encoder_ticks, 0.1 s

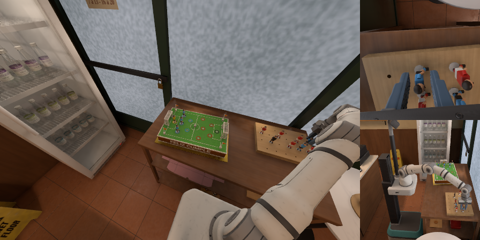R joints 32 61 48 0 71 56, 678 -390 69, -1 0 -100, -100 -3 1, 29. Torso joints 527. Base. Camera -2 181 679, 64 26 -72, 38 -92 0
2414,2744,2592,2046,2859,2687,29,527,0,0,2048

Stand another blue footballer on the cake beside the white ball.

2414,2746,2593,2045,2855,2687,9,527,0,0,2048
